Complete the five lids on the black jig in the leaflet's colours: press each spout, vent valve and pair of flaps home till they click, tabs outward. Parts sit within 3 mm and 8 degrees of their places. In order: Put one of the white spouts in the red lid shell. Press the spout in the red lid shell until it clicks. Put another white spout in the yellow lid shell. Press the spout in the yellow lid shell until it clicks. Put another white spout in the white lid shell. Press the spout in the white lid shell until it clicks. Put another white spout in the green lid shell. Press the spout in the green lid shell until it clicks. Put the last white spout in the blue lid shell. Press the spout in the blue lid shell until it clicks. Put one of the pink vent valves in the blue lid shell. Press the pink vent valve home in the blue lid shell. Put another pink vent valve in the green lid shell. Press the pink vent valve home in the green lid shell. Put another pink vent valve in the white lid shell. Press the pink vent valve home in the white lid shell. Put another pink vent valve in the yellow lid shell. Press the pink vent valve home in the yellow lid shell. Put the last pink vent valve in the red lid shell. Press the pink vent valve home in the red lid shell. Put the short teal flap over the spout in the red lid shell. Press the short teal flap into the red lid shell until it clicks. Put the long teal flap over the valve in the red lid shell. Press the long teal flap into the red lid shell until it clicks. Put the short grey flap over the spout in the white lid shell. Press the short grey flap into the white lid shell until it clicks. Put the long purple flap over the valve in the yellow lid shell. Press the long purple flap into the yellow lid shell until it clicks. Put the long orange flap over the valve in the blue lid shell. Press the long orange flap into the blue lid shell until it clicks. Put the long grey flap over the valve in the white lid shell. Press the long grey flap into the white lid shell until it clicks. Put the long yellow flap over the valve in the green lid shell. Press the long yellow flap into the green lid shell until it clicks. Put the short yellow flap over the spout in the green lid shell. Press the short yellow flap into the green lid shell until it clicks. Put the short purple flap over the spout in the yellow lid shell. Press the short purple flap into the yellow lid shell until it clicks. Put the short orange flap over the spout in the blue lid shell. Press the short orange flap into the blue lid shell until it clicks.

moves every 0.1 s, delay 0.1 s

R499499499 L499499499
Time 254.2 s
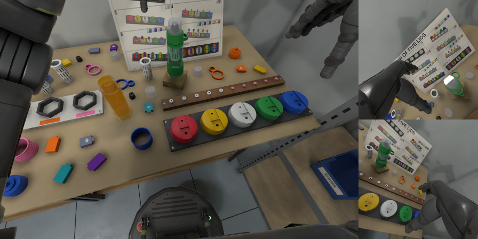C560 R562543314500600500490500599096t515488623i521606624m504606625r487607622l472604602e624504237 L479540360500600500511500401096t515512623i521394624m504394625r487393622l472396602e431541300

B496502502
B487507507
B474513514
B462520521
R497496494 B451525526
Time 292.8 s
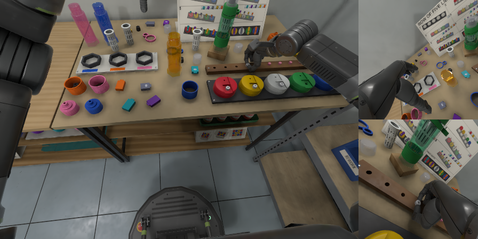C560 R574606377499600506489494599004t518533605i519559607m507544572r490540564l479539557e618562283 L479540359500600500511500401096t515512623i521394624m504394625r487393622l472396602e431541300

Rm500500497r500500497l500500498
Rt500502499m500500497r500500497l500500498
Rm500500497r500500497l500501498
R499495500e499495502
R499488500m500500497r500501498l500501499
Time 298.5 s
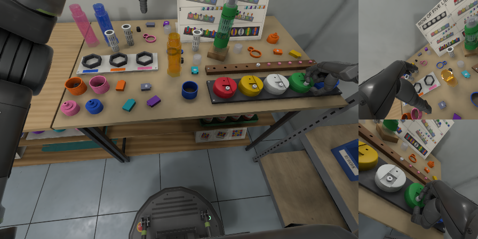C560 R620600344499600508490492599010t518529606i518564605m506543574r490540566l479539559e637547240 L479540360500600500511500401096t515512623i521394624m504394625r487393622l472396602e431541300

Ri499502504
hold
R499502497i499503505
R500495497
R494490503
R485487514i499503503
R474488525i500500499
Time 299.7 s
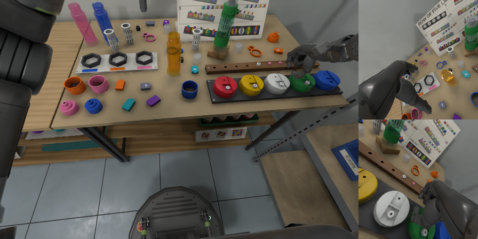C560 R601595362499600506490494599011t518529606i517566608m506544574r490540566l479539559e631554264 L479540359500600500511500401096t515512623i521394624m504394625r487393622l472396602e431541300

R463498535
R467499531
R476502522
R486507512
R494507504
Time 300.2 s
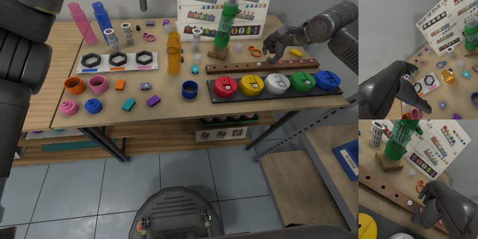C560 R586596377499600506490494599011t518529606i517566608m506544574r490540566l479539559e622557279 L479540359500600500511500401096t515512623i521394624m504394625r487393622l472396602e431541299

R498504500
hold
R499499499
hold
R499499499
R499503499500499500500
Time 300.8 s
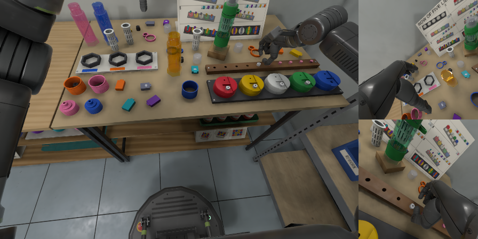C560 R585598378500600506490494599011t518529606i517566608m506544574r490540566l479539559e621558280 L479539359500600500511500401096t515512623i521394624m504394625r487393622l472396602e431541300

R500507499
R500512499
R500515499
R499514499
R499509499
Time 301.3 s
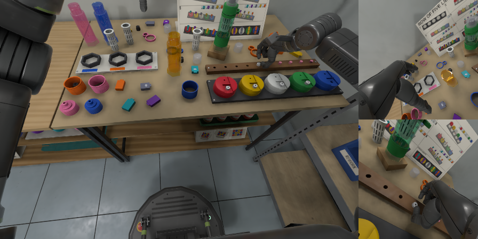C560 R586604378499600506489494599011t518529606i517566608m506544574r490540566l479539559e621560279 L479540359500600500511500401096t515512623i521394624m504394625r487393622l472396602e431541300

R499504499
hold
Rt500502500i501497499
Rt500504501i501494500
hold
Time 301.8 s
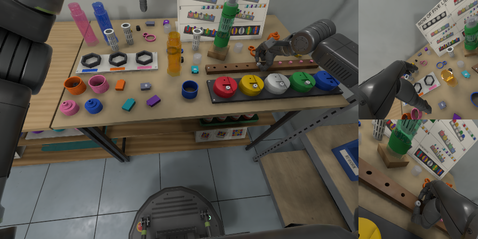C560 R586606378499600506489494599010t518529606i518564608m506544574r490540566l479539559e621561279 L479540359500600500511500401096t515512623i521394624m504394625r487393622l472396602e431541300

Ri500495500
Rt500498500i501495500
Rt500497500i501494500
Rt500500499i500498498
Rt500504499i500498498m500500497r500500497l500500498
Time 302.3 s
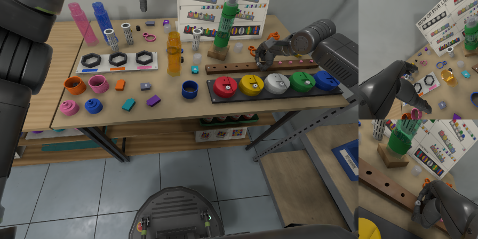C560 R586605379499600506489494599005t518530606i519557609m506544574r490540566l479539559e621561279 L479540359500600500511500401096t515512623i521394624m504394625r487393622l472396602e431541300

Ri500499498
Rt500504499i500497499m500500497r500500497l501500497
Rm500500497r500500497
Ri501496498m500500497l501501498
Rm500500497r500500497l500500498
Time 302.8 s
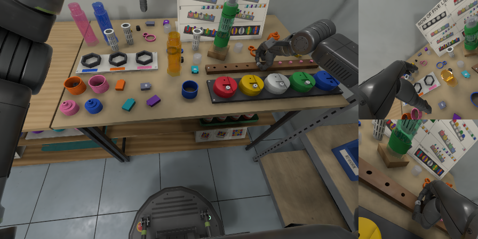C560 R586606378499600506489494599003t518533606i518559608m506544569r491540561l479539556e621561279 L479539359500600500511500401096t515512623i521394624m504394625r487393622l472396602e431541300

hold
R500495499m500500497r499501498l500500498
R499489499
R500477499
R500466498m500501499r500501499l500501499
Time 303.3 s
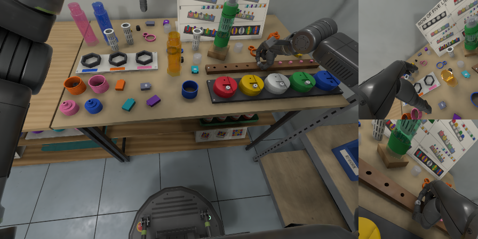C560 R586603378499600506489494599003t518533606i519559608m506544565r490541559l479540553e621560279 L479540359500600500511500401096t515512623i521394624m504394625r487393622l472396602e431541300

R511466493500502500500
R527478485500505500500e512488484
R542490479500508500500
R548496476500508500500
R549498475499508500500
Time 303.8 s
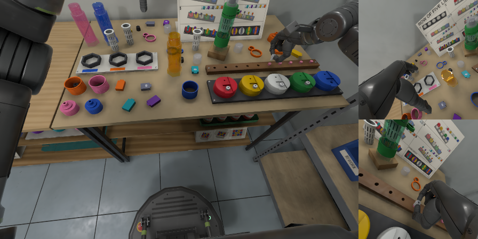C560 R598593372500600506497494600004t518533606i519559608m506545565r490542558l478541553e628555270 L479540359500600500511500401096t515512623i521394624m504394625r487393622l472396602e431541300

R548498476499508500500
R548498476500509500500
R548498476500508500500
R548499475500508500500
R548499475500508499500
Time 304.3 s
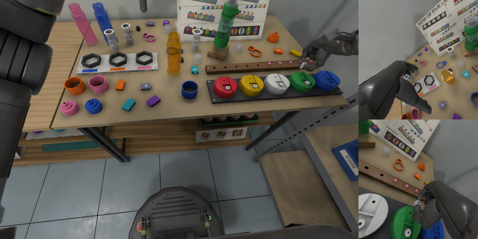C560 R623593361500600506511494599004t518533606i519559608m506545565r490542558l478541553e634552255 L479540359500600500511500401096t515512623i521394624m504394625r487393622l472396602e431541300

R544499477500508499500
R539498481500507500500
R530499485500505500500
R520500489500504500500
R510500493
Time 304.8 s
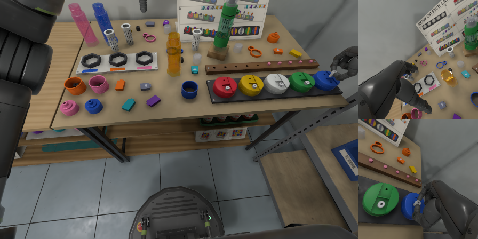C560 R643593351501600506522494597004t518533606i519559608m506545565r490542558l478541553e636549246 L478540360500600500511500401096t515512623i521394624m504394625r487393622l472396602e431541300

hold
hold
hold
R499505498
R499511497
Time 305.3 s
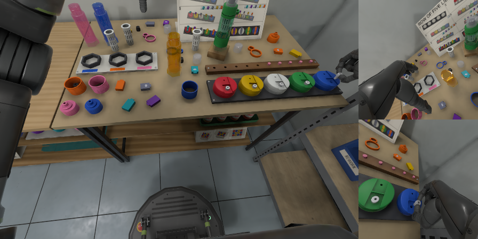C560 R645594350501600506524494597004t518533606i519559608m506545565r490542558l478541553e636549245 L478540360500600500511500401096t515512623i521394624m504394625r487393622l472396602e431541300

R499513497
R499508499
R499503499
hold
R499499499
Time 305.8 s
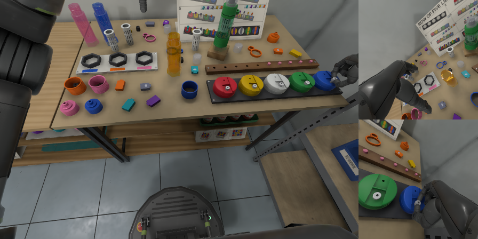C560 R645598350501600506524494597004t518533606i519559608m506545565r490542558l478541553e636549245 L478540360500600500511500401096t515512623i521394624m504394625r487393622l472396602e431541300

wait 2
R499500499
R499502499t500502499i500497499
Rt500501500i500499500
Rt500499500i500501500
Rt500498500
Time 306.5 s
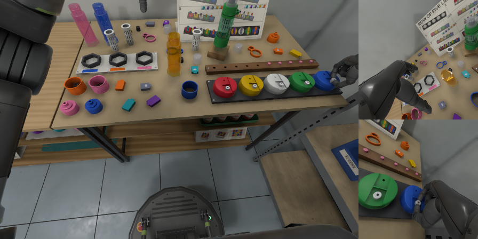C560 R645599350501600506524494597004t518533607i518559608m506545565r490542558l478541553e636549245 L478540360500600500511500401096t515512623i521394624m504394625r487393622l472396602e431541300

Rt500498500i500502500
Rt500497499i500503500
Rt500495501i500505501
Rt500497500i499506501
Rt500499500
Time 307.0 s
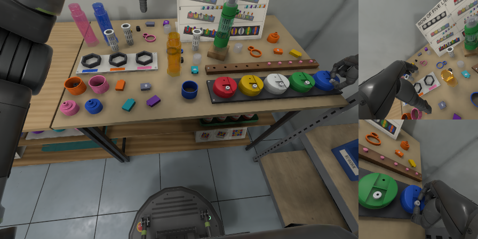C560 R645599350501600506524494597012t518527607i518563607m506545565r490542558l478541553e636549245 L479540360500600500511500401096t515512623i521394624m504394625r487393622l472396602e431541300

Ri499504501
R500498499t500501500
R500494499t500501500
R499490498
R497491494m500500502r500499502l500500501
R496494489i500499500m500499505
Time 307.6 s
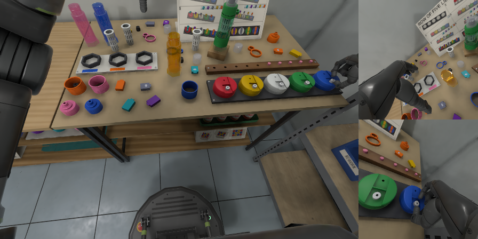C560 R644597350501600506524494597013t518528606i518567608m506545565r490542558l478541553e636549244 L479540360500600500511500401096t515512623i521394624m504394625r487393622l472396602e431541300

R497498488m500499507r500498504l501498503
R497501491m500500506r500498503l501497503
R498505495m500500504r500499503l501498503
R498507498r500500502l500500502
R499508499m500500502r500500502
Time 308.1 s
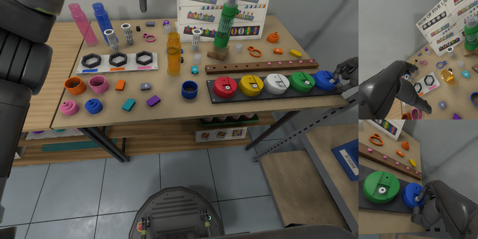C560 R643598346501600506524494597011t518528606i518566608m506544573r490539563l479538557e637547241 L478540360500600500511500401096t515512623i521394624m504394625r487393622l472396602e431541300

R499509499m500500501r500500502l500500501
R499508498l500500501
Rr500501501l500500501
Rr500501501l500501501
Ri499501503
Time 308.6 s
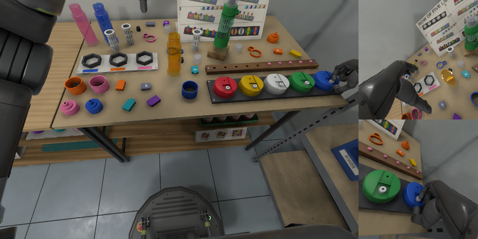C560 R644600347501600507524493597011t518529606i518565605m506544574r490540566l478539559e637547241 L479540360500600500511500401096t515512623i521394624m504394625r487393622l472396602e431541300

hold
R499502498t499501500i499502503l500500501
R499495498t500503499i500499501m500500499r500500499l501500499
R499490506t500504499i500498501m500500497r500500497l501500497
R499487520t500504499
R499488535500500499500t500503499i500498499m500500497r500500497l501500497
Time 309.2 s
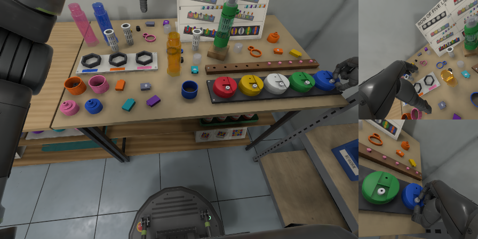C560 R644597350501600506524494597007t518532605i518563607m506544571r490540563l479539557e636549245 L479540360500600500511500401096t515512623i521394624m504394625r487393622l472396602e431541300

R499493546t500498501i500501501m500500502r500500502l500500502
R499497552r500501503l500500502e483512556
R500498555t500497501
R501497551m500500502r500500502l500500502
R500499543
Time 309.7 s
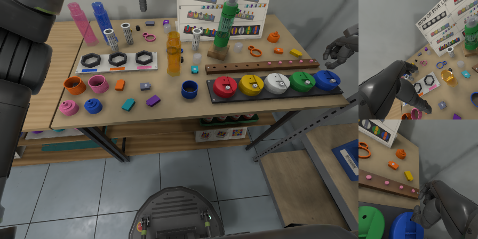C560 R644595375501600505524495597009t518530606i518564608m506543574r490541566l479539558e627554271 L478540359500600500511500401096t515512623i521394624m504394625r487393622l472396602e431541299

R500501531501501499500
R499505518
R500507507
hold
hold
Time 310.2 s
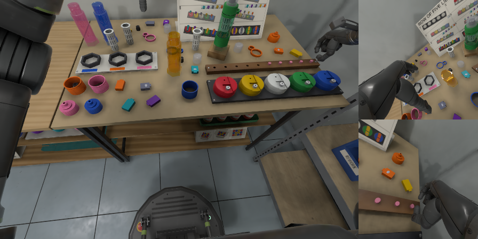C560 R644598384502600505524494597009t517530606i518564608m506543574r490540566l479539560e620556282 L479539359500600500511500401096t515512623i521394624m504394625r487393622l472396602e431541299

hold
hold
R498506499
R498514499
R498518499500500501500
R499515498
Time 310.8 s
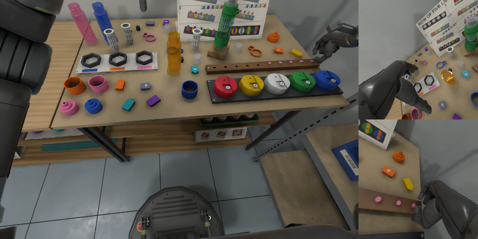C560 R644602384502600506524494597009t517530606i518564608m506543574r490540566l479539560e620558282 L479540359500600500511500401096t515512623i521394624m504394625r487393622l472396602e431541300

R499508498
R499502498
hold
Rt500502500i500497500
Rt500504500i500495500
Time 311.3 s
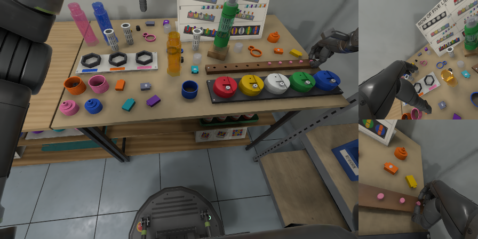C560 R644606384501600506524494597008t517531606i518564608m506543574r490540566l479539560e620559282 L479539359500600500511500401096t515512623i521394624m504394625r487393622l472396602e431541300

Ri500495500
Ri501495500
Rt500499501i501495500
Rt500497501i501495500
Rt500499500i500499499
